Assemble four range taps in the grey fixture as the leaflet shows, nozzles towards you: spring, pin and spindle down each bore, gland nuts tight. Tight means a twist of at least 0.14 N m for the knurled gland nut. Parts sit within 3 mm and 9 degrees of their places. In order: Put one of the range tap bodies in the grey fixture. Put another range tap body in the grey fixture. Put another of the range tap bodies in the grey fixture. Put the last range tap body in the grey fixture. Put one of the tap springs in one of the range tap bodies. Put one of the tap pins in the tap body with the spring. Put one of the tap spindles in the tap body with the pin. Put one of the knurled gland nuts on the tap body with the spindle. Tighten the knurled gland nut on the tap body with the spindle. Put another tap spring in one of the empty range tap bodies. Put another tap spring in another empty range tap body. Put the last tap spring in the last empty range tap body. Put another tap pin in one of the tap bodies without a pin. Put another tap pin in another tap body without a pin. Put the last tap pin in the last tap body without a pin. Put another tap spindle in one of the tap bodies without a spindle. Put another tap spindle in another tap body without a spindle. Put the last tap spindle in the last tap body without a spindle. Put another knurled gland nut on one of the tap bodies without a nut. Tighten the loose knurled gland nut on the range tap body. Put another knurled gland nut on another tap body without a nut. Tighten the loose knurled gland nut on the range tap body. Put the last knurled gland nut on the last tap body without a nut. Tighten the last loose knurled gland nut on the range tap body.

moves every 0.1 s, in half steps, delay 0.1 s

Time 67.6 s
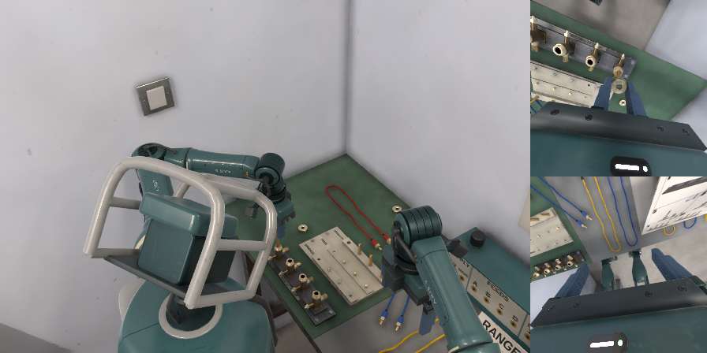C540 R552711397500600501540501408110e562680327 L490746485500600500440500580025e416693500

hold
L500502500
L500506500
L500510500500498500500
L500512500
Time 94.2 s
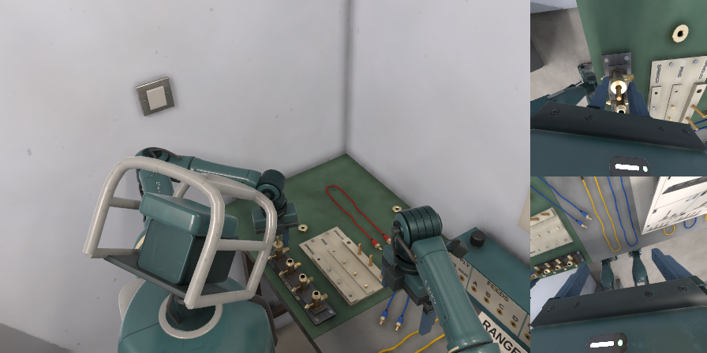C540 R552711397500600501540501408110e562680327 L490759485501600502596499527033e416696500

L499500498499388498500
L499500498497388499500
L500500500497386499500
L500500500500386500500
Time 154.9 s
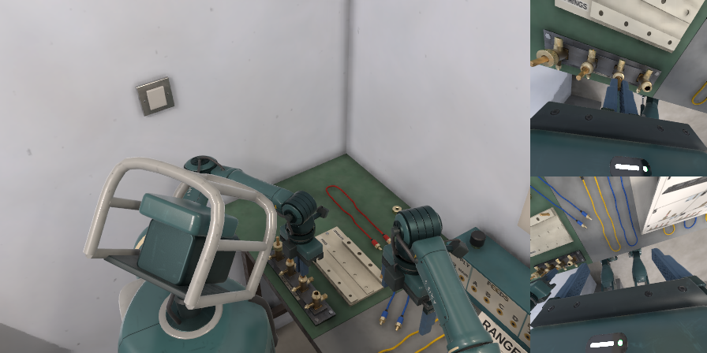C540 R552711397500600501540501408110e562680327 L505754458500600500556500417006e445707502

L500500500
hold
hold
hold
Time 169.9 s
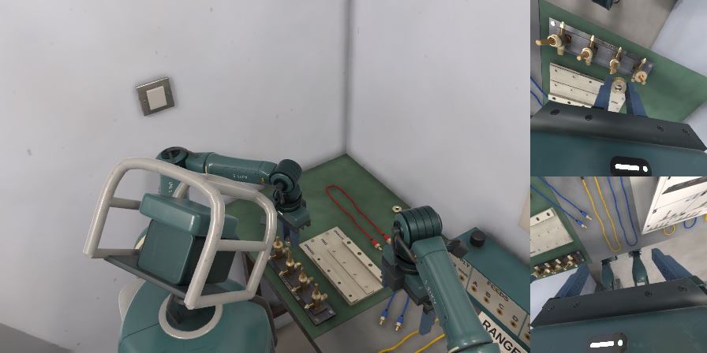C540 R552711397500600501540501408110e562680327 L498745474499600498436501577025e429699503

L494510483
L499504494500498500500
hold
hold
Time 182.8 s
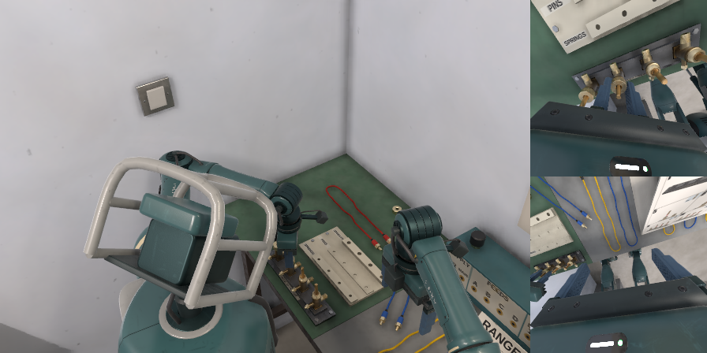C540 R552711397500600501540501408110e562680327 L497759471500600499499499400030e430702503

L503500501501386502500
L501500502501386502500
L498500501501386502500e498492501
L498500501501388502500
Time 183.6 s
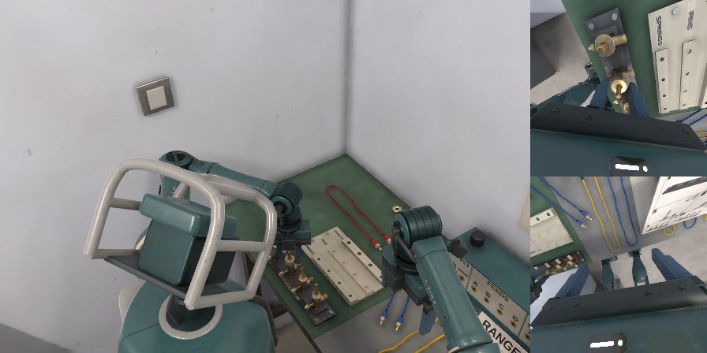C540 R552711397500600501540501408110e562680327 L497759471498600499600502506033e430702503

L500500500501386502500
L500500500501388502500
L500498500501388502500
L500500500503388501500
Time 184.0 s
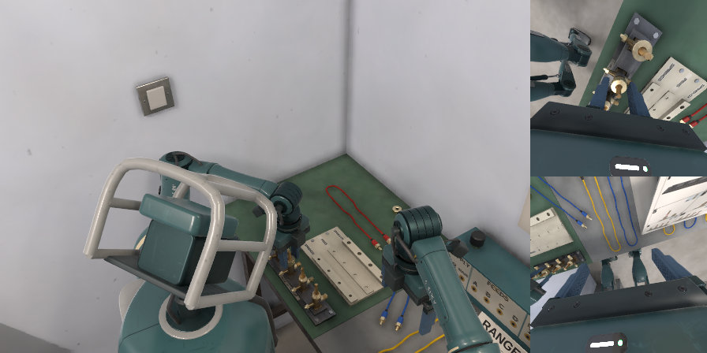C540 R552711397500600501540501408110e562680327 L497759471498600499564502577033e429702502

L500500500503386501500
L500500500501386502500
L500500500501386502500
L500500500501388502500e498494501
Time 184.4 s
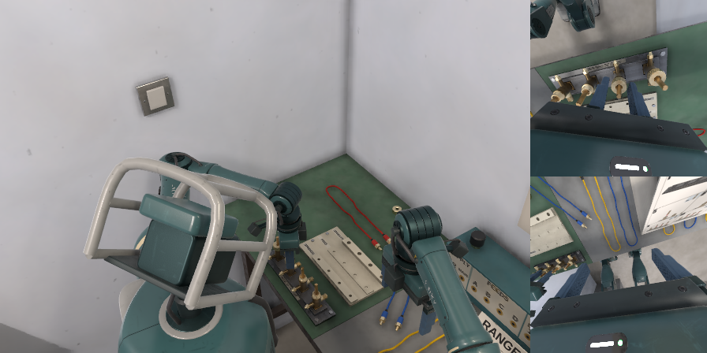C540 R552711397500600501540501408110e562680327 L497758471498600498487502599033e429703502

L500500500501388502500
L500500500501386502500
L499500498502386503500
L500500500502388503500
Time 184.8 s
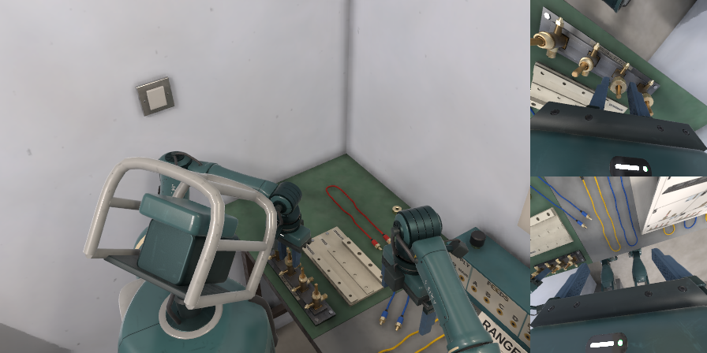C540 R552711397500600501540501408110e562680327 L497759471498600497419500558033e429702502

L500500500501388502500
L500500500501388502500
L500498500501388502500
L500500500501386502500
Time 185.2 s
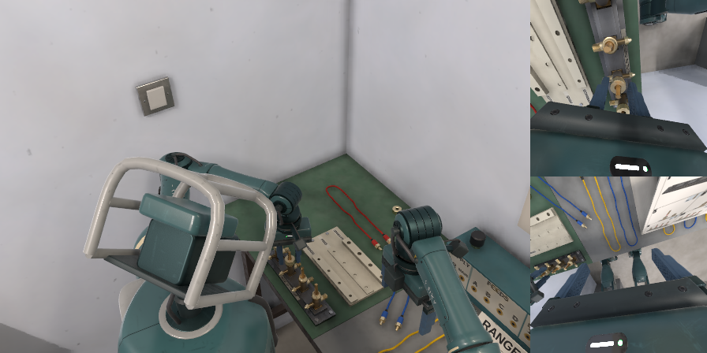C540 R552711397500600501540501408110e562680327 L497758471499600497402498481033e429703502

L500500500501394502500
L500500500501432502500
L500500500501474502500
hold
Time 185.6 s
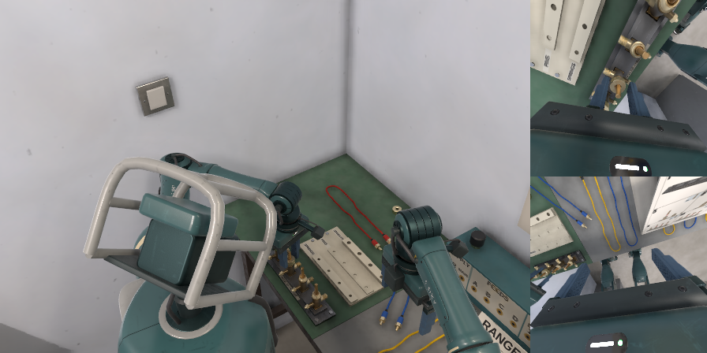C540 R552711397500600501540501408110e562680327 L497758471499600498430498428033e429703502

hold
L500500500499546498481
L500500500499592498500e503490501
L500500500499612498500
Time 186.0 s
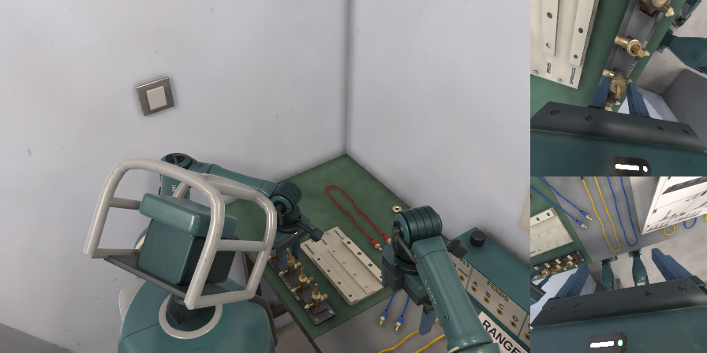C540 R552711397500600501540501408110e562680327 L497758471499600498417498444027e429703502

L500500500499612498500
L502500499499614498500
L502500499499614498500
L502500499496614498500
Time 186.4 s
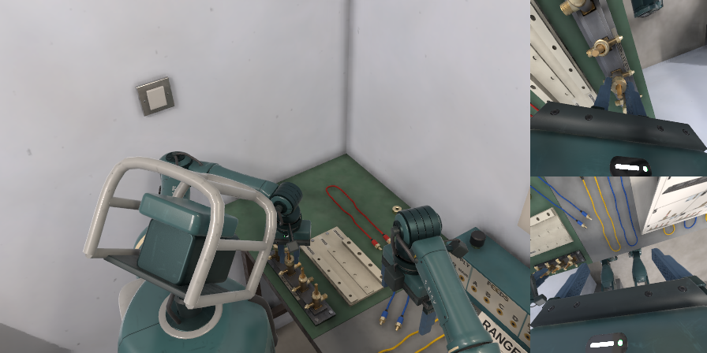C540 R552711397500600501540501408110e562680327 L497758471498600498403498522025e430702502

L502500499496614498500
L502500499496612498500
L501500497498612497500
L501500497495614496500
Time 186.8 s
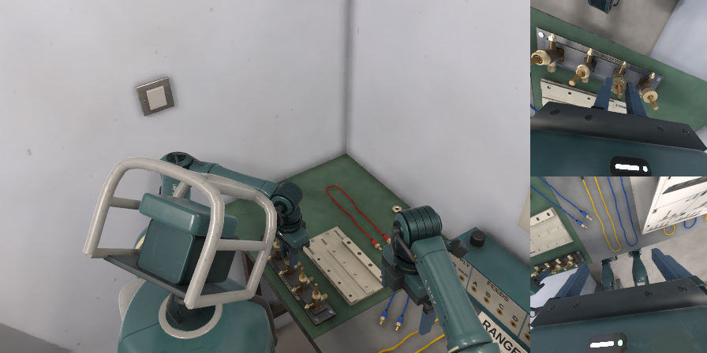C540 R552711397500600501540501408110e562680327 L497759471497600499450499586025e430703502

L501500497496614498500
L502500496494612499500
L501500494496614498500
L500500496496614498500
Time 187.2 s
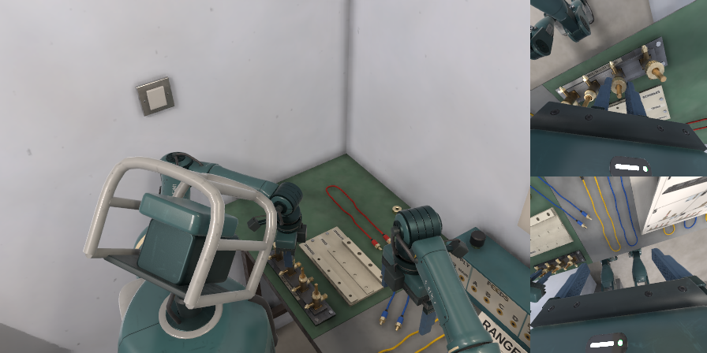C540 R552711397500600501540501408110e562680327 L497759471497600499529501596025e430703502

L498500497496614498500
L501500497496614500500e501492502
L500500496496614500500
L498500497497612499500
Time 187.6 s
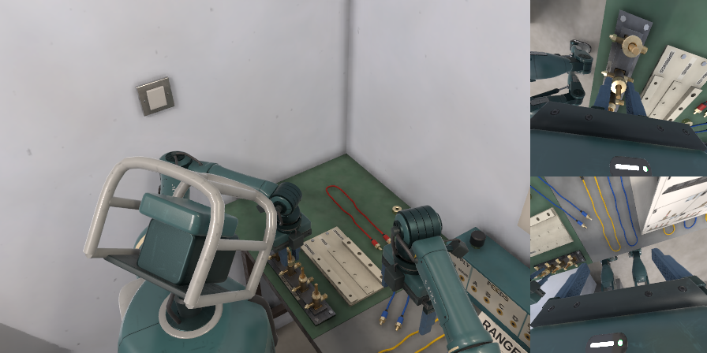C540 R552711397500600501540501408110e562680327 L497759471498600500590502544025e429702502

L498500497497612499500
L499500498497614499500
L499500498497614499500
L499500498497614499500
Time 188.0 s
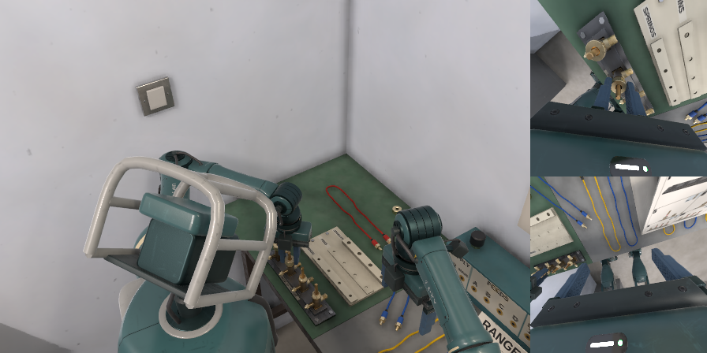C540 R552711397500600501540501408110e562680327 L497759471499600500593501464025e429702502

L499500498497612499500
L499500498497612499500
L501500497497614499500
L500500496497614499500
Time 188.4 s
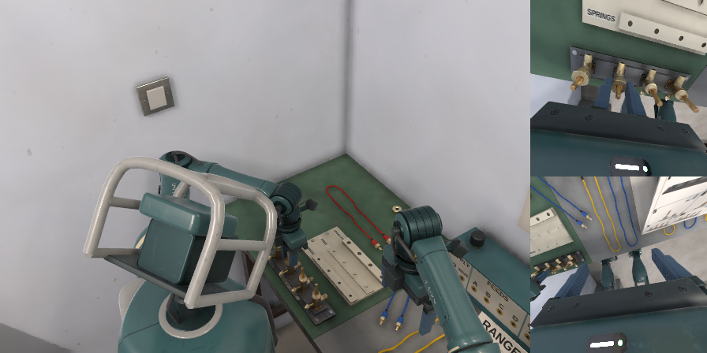C540 R552711397500600501540501408110e562680327 L497759471500600500538500408025e429702502

L500500496497606499500
L498500497497568499500
L498500497497528499500
hold
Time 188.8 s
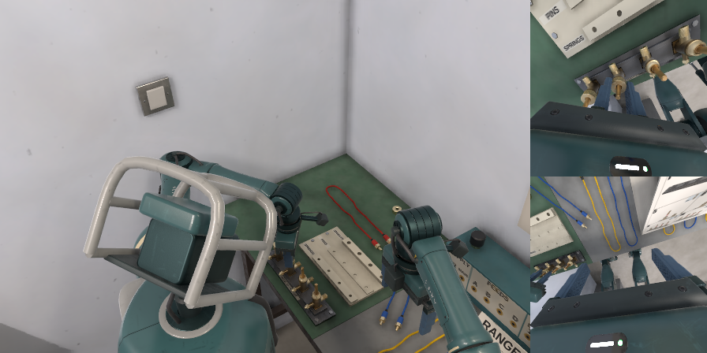C540 R552711397500600501540501408110e562680327 L497759472500600500479500402025e429702502

hold
L500500496498452501515
L500500496498408501508e503492501
L500500500499388503500
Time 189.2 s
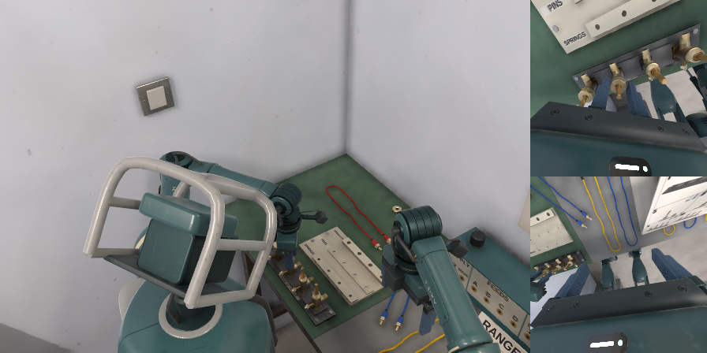C540 R552711397500600501540501408110e562680327 L497759471500600499499499400034e429702502

L501498502501386502500
L500500500501386502500
L500500500501388502500
L500500500501386502500
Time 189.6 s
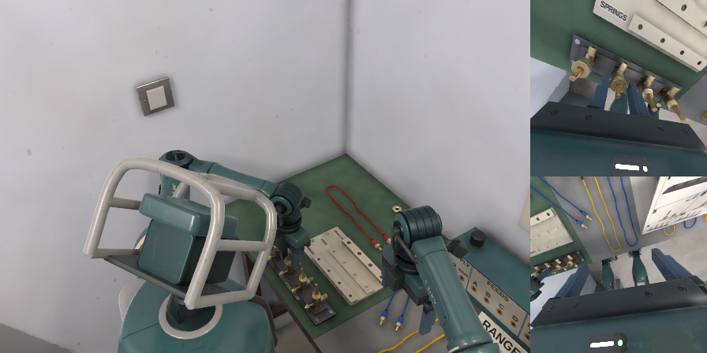C540 R552711397500600501540501408110e562680327 L497759471499600500572500431033e430701503

L500500500501386502500
L500500500501388502500
L500500500501388502500
L500500500503386501500
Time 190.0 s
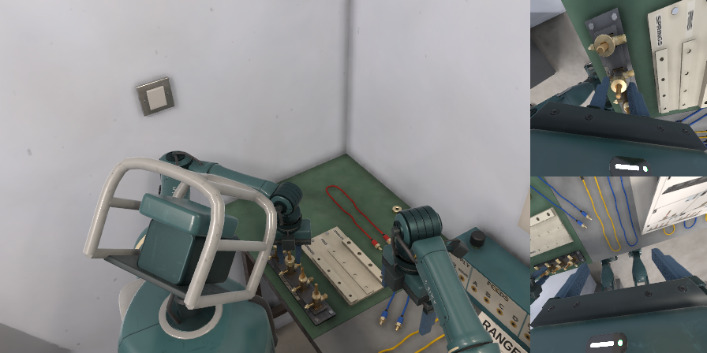C540 R552711397500600501540501408110e562680327 L497759471498600499600502506033e430702502

L500500500503386501500
L500500500501386502500
L500500500501388502500
L500500500501386502500
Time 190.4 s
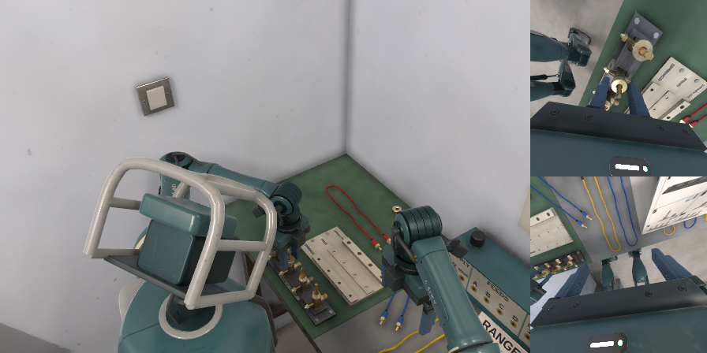C540 R552711397500600501540501408110e562680327 L497759470498600499564502577033e429702502

L500500500501386502500e498494501
L500500500501388502500
L500500500501388502500
L500500500502388503500
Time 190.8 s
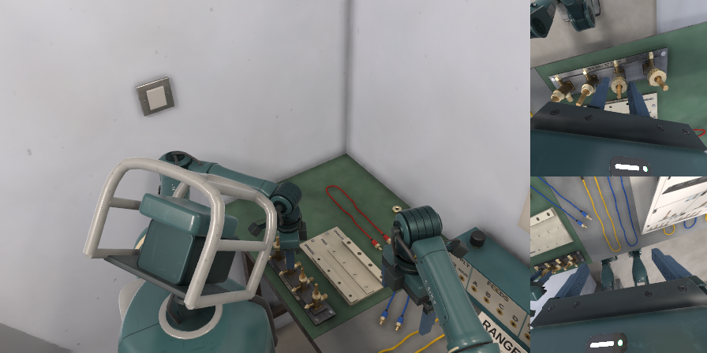C540 R552711397500600501540501408110e562680327 L497759470498600498487502599033e429702502

L500500500502386503500
L500500500503386501500
L500500500503388501500
L500500500501386502500
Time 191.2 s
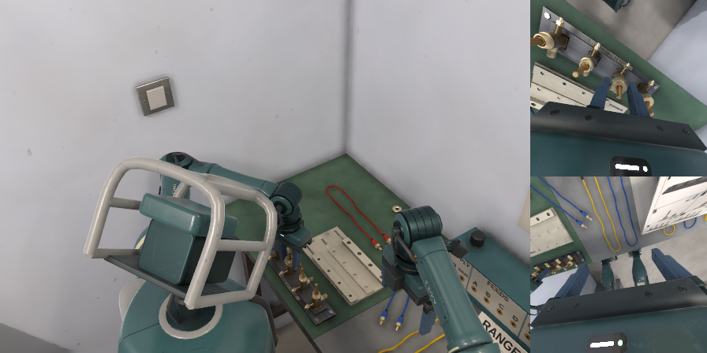C540 R552711397500600501540501408110e562680327 L498759471499600498419500558033e429703502

L500502500501386502500
L500500500501386502500
L500500500501388502500
L500500500501386502500e504494500
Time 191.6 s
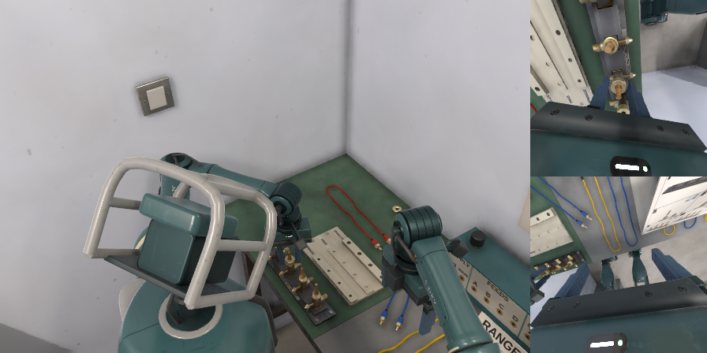C540 R552711397500600501540501408110e562680327 L498759471499600498402499480033e429703502

L501500502501394502500
L501500502501432502500
hold
hold
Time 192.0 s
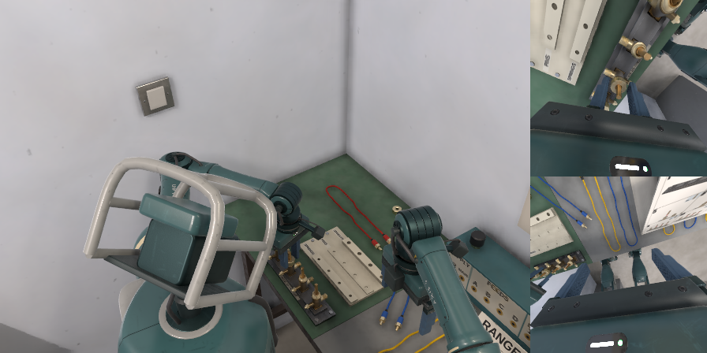C540 R552711397500600501540501408110e562680327 L497759471500600498431498428033e429702502

hold
L500500500500546500481
L500500500499592498500
L500500500499612498500
